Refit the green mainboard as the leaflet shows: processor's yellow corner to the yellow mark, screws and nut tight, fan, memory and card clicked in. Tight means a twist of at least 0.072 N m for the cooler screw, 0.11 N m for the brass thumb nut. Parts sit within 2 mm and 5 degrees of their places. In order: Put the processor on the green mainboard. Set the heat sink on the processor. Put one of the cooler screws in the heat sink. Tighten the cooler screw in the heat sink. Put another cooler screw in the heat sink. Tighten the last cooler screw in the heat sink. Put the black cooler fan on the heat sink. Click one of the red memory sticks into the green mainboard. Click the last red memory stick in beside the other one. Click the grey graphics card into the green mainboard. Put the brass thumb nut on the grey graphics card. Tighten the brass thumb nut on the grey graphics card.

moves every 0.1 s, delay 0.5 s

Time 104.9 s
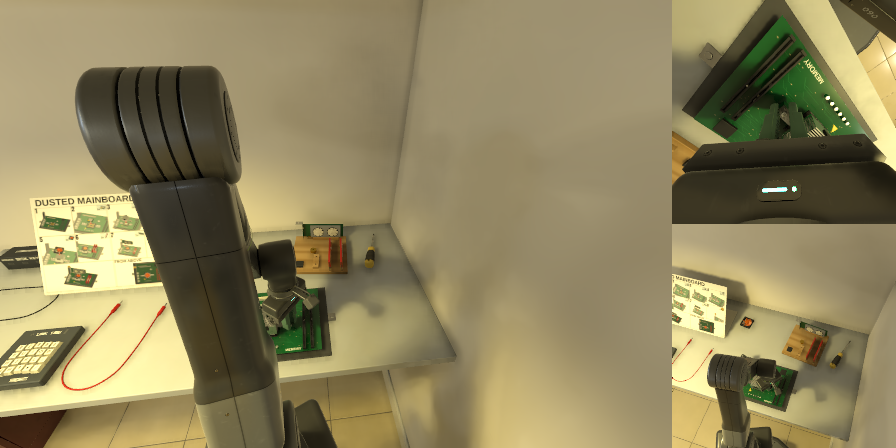C535 R468657361500600500471500404013e464519314

R498500501500445500494
R498500501500465501500
R499499500
hold
R501499499500504500500
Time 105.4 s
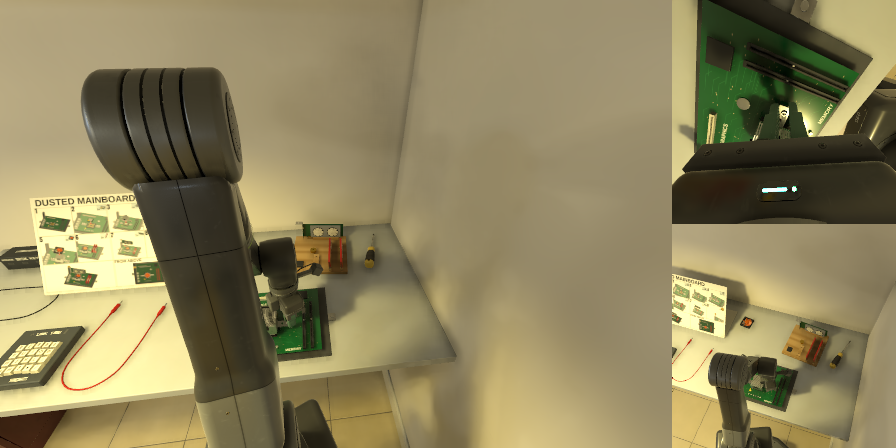C535 R467657362500600500573500432013e463519315

R501499499500525500497
R502499498500547500500
R503499497500557500500
R502499497500559499500
R502499496500559499500
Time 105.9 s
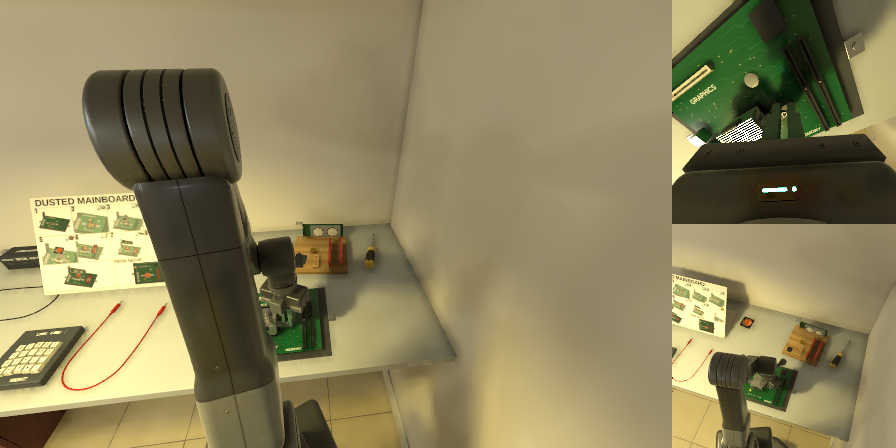C535 R467657363500600500595500467008e463519316

R501499496500559500500
R500499496500559500500
R500499496500559500500
R499499496500559500500
R498499496500556500505
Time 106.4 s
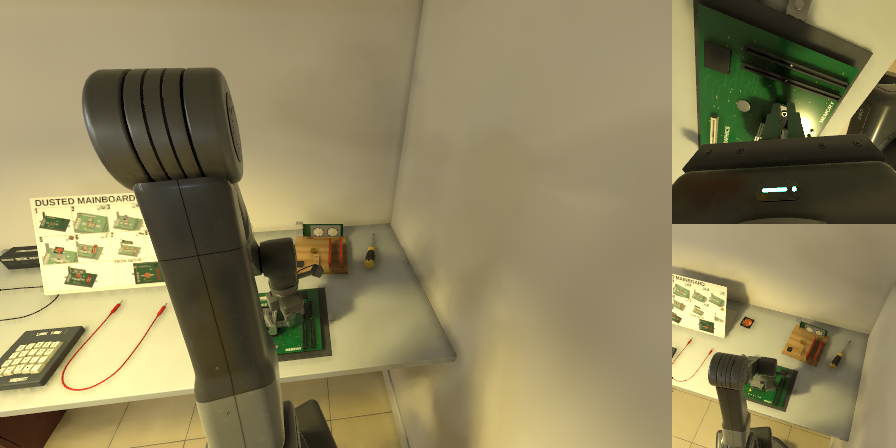C535 R468657362500600500532500405008e464519315

R499499497500535500500
hold
hold
R500500500499496500500
R501500501500475500500
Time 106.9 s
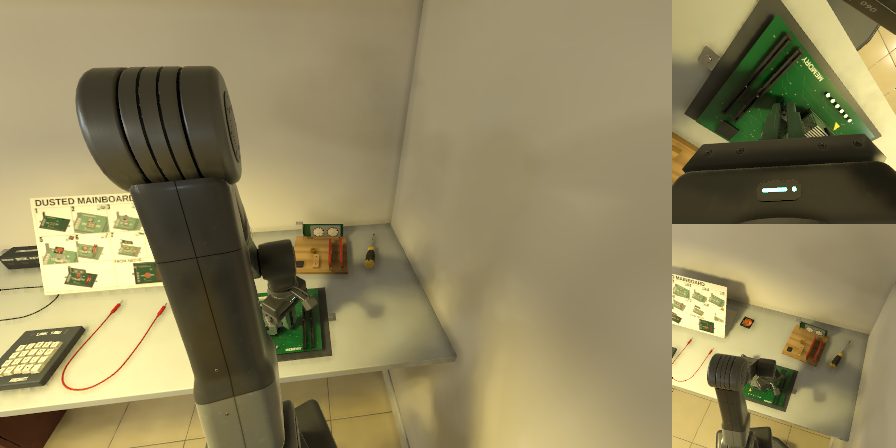C535 R468657360500600501429500429008e464519314

R501500502500453500500
R501499502500443500500
R501499503500441500500
R501500502500441500500
R500500502500441500500
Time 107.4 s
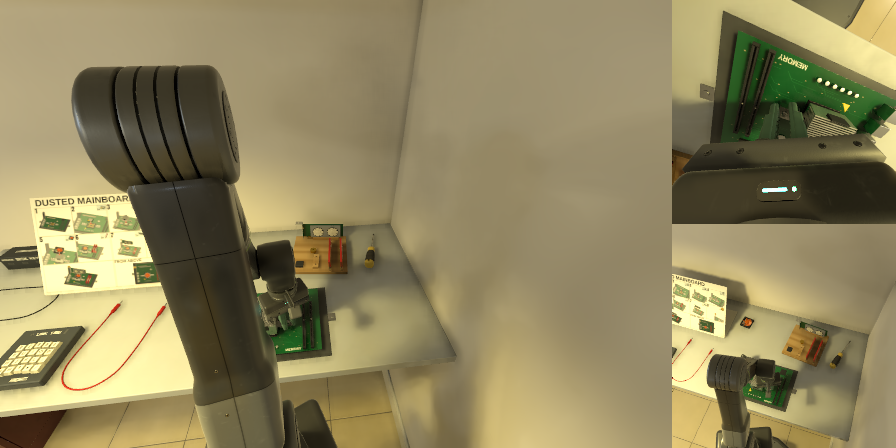C535 R468657360500600500420500439013e463519314

R499500503500441500500
R499500503500441500500
R498500502500441500500
R497499501500445500494
R498499500500465500500
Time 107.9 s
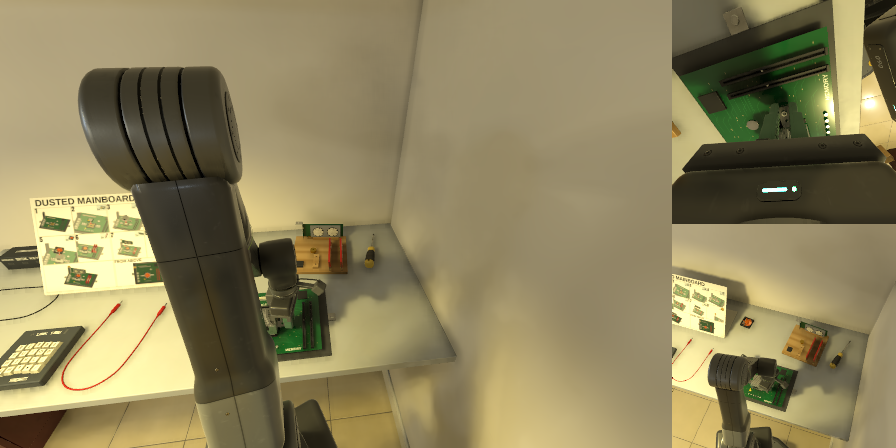C535 R468657361500600500515500401013e464519315

hold
hold
hold
hold
hold
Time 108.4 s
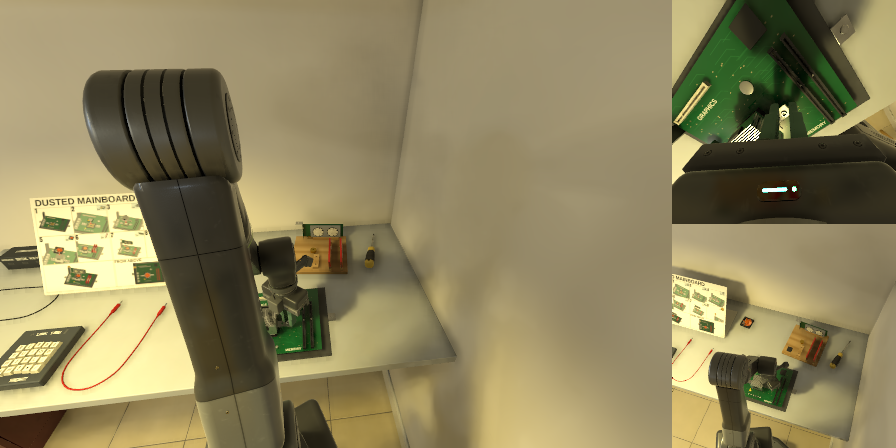C535 R467657363500600500593500464013e463519316

hold
R500500499500500500497
hold
hold
R501500499500524500500
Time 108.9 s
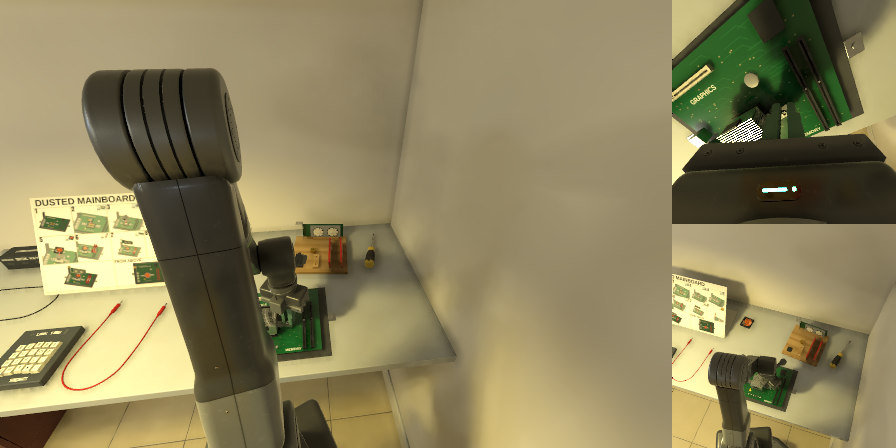C535 R467657363500600500595500468008e463519315

R503500498500549500500
R503500497500559500500
R502500497500559500500
R502500496500559499500
R501500496500559499500
R500500496500559500500
R499500496500559500500
R499500496500559500500
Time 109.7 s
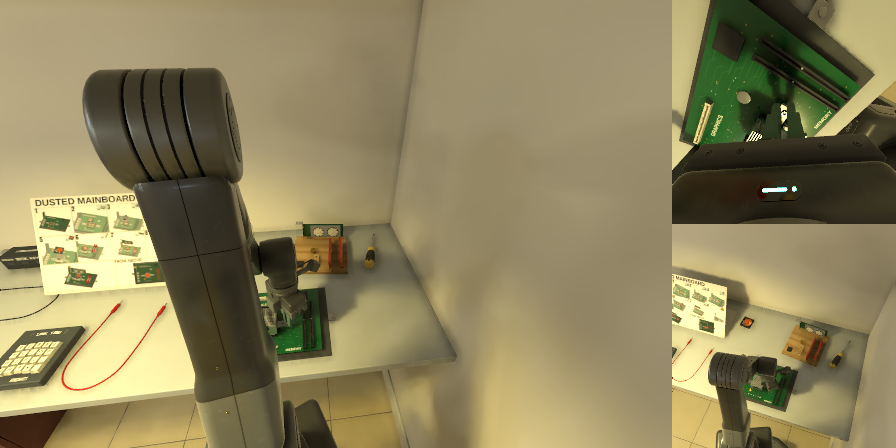C535 R468657362500600500552500414008e464519315

R498500496500555500505
R499499497499534500500
R500499498499512500500
hold
R500500500500496500500
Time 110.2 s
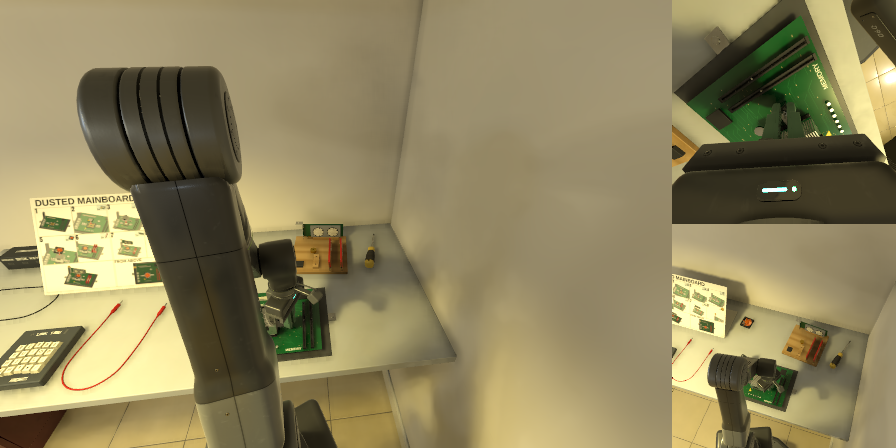C535 R468657361500600500446500416008e464519314

R500500501500475500500
R501500502500453500500
R502500502500443500500
R502500502500441500500
R501499503500441500500
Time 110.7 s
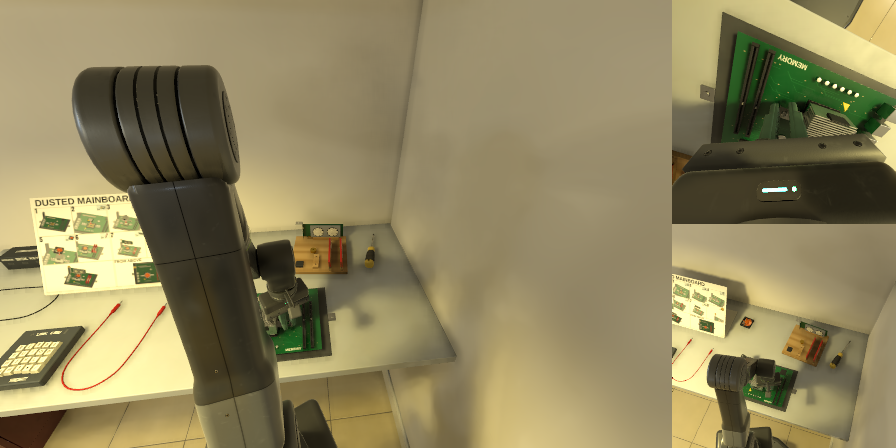C535 R467657360500600500417500445013e463519314

R500499503500441500500
R499500502500441500500
R498500502500441500500
R497500502500441500500
R497500502500445500494
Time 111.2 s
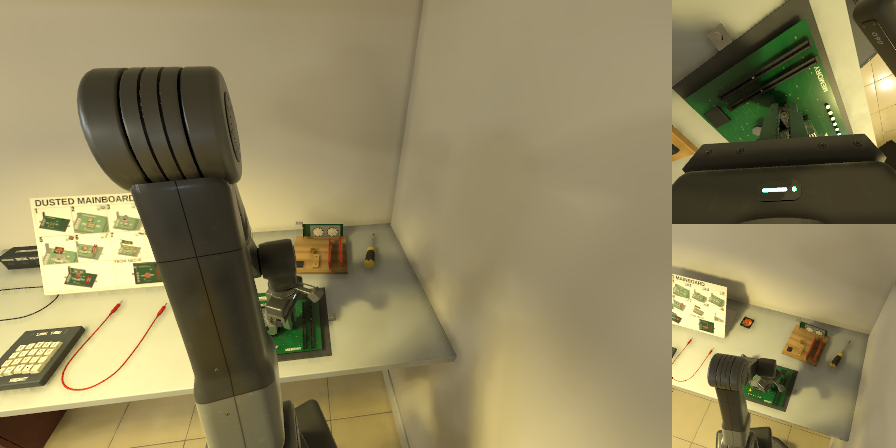C535 R468657361500600500493500400013e464519315

R499499501500465500500
R500499500
hold
R500500499500500500500
hold
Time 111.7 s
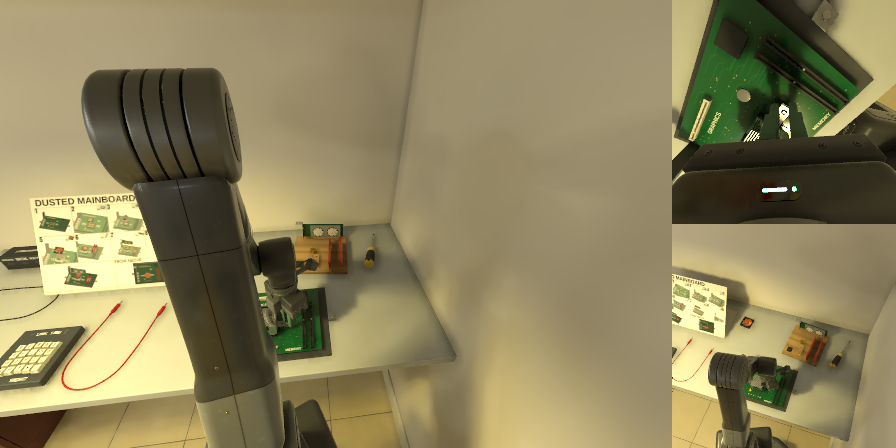C535 R467657363500600500586500449013e463519316

R500500499500504500497
R501500498500525500500
R502500497500547500500
R502500497500557500500
R502500496500559500500
R501500496500559500500
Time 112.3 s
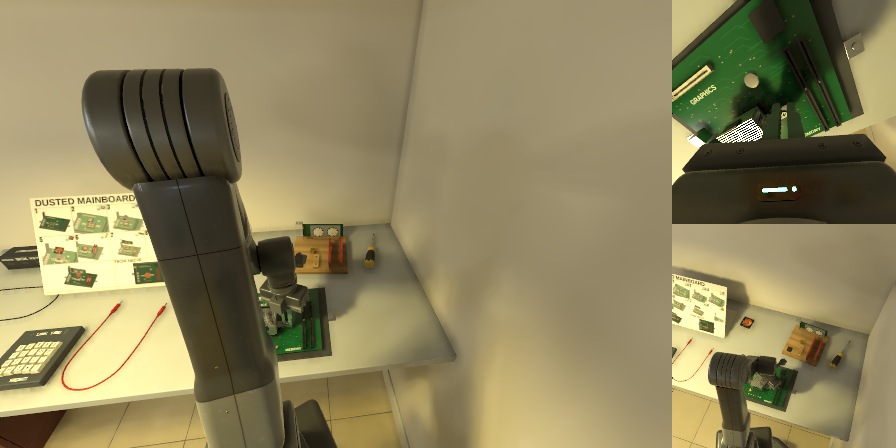C535 R467657363500600500594500466008e463519316

R501500496500559500500
R500500496500559500500
R499500496500559500500
R498499496500559500500
R498499497499555500505
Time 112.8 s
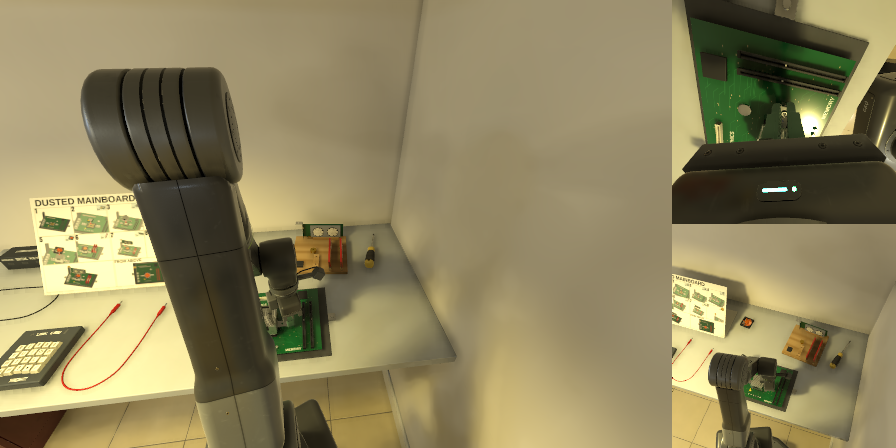C535 R468657362500600500521500402008e464519315

R499499498499535500500
hold
R500499499500502500500
R500500500500496500500
R500500500500475500500
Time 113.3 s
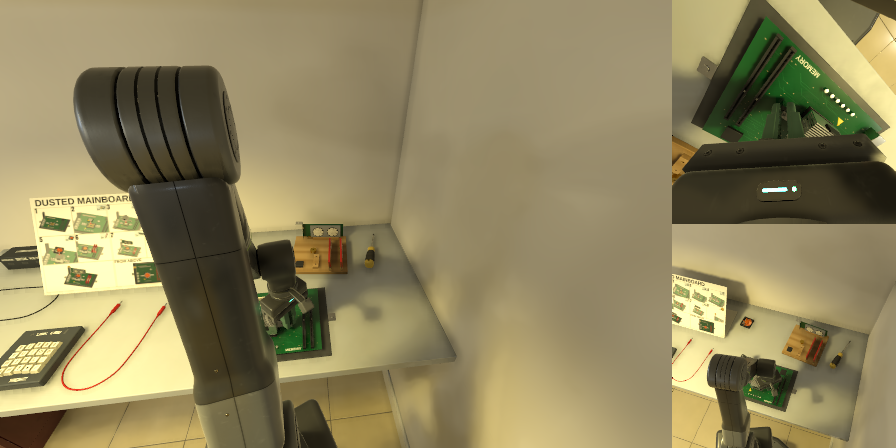C535 R468657360500600500423500436008e463519314

R501500501500453500500
R502500502500443500500
R502500503500441500500
R501499503500441500500
R500499503500441500500
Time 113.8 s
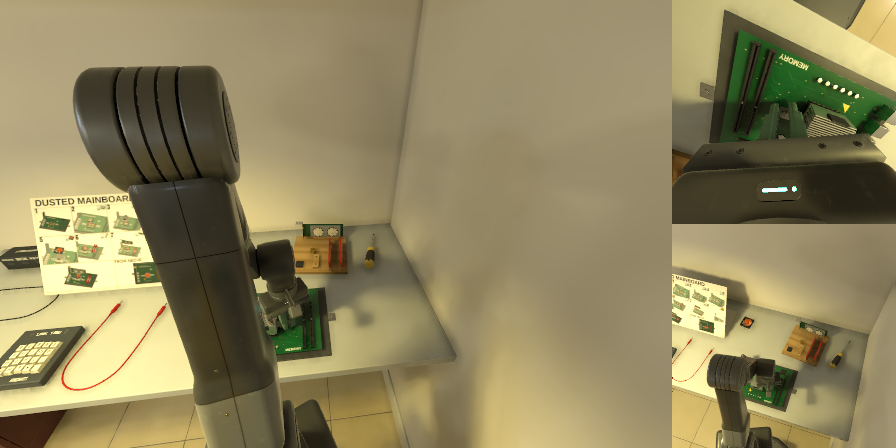C535 R468657360500600500426500433013e463519314

R499500502500441500500
R498500502500441500500
R497500502500440500500
R497500502500445500494
R499499501500466500500
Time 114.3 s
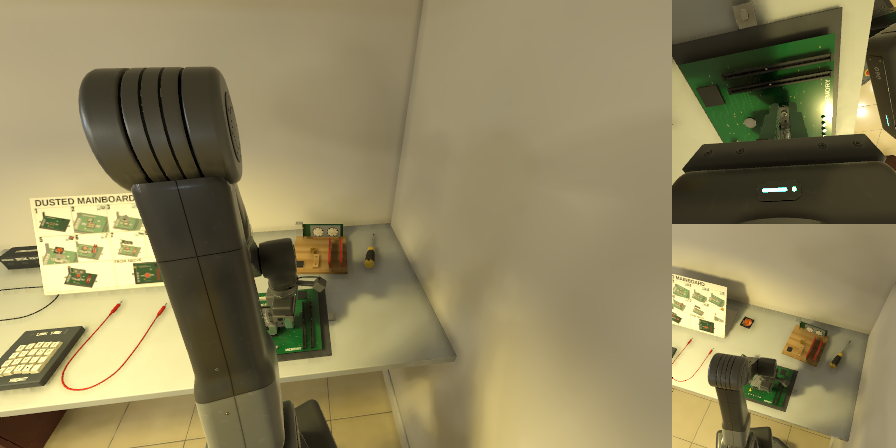C535 R468657362500600500526500403013e464519315

R500499500500488500500
hold
hold
R500500499500500500500
hold
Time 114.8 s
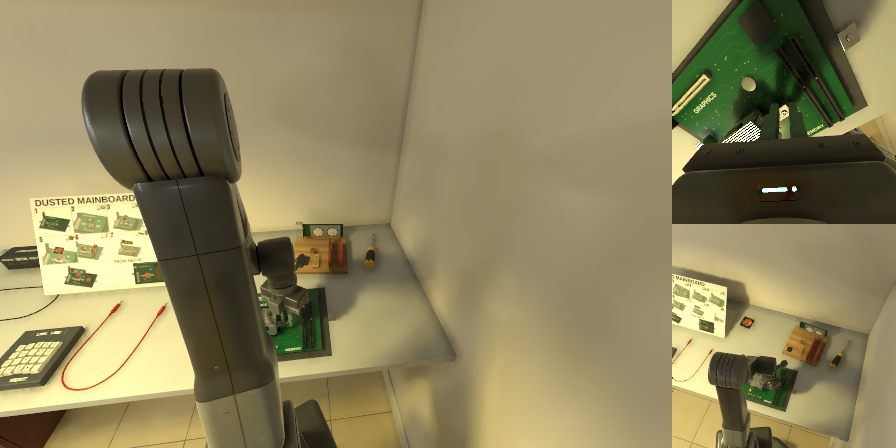C535 R467657363500600500594500466013e463519316

R500500499500500500497
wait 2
R501500498500525500500
R502500497500550500500
R502500497500559500500
R502500496500559500500
R501500496500559500500
R500500496500559500500
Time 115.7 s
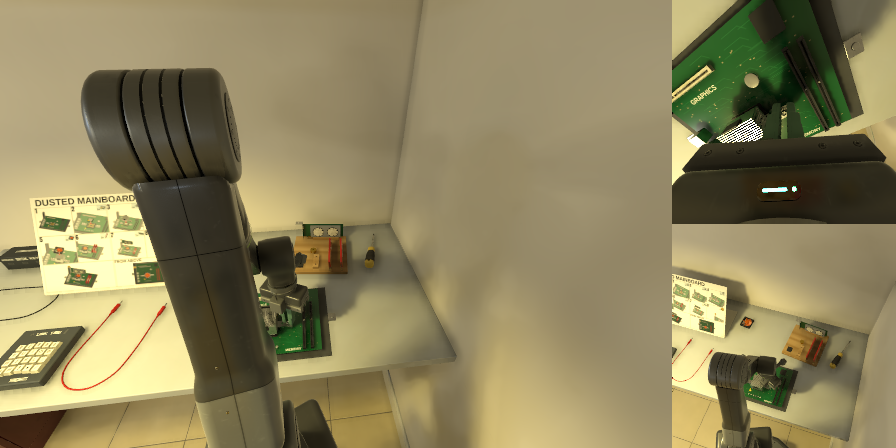C535 R467657363500600500593500464008e463519315

R500500496500559500500
R499500496500559500500
R498500496500559500500
R498500497500555500506
R498500498500535500500
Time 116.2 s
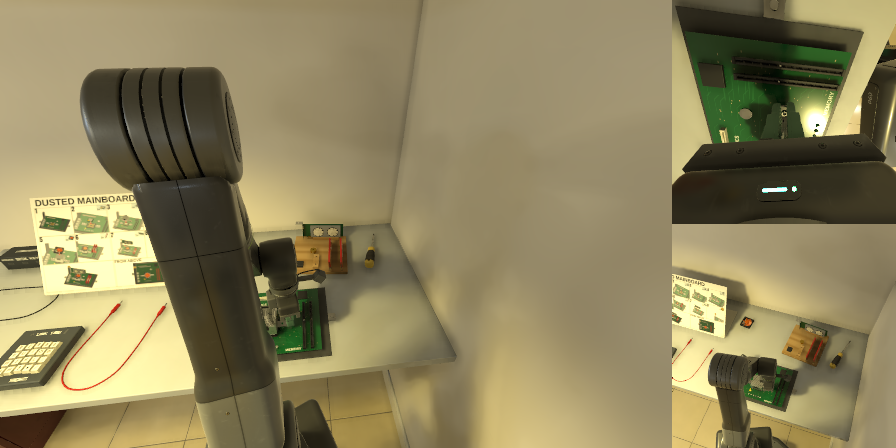C535 R468657362500600500510500400008e464519314

hold
R500500499
R500500500500496501500
R501500501500475501500
R502499501500453500500
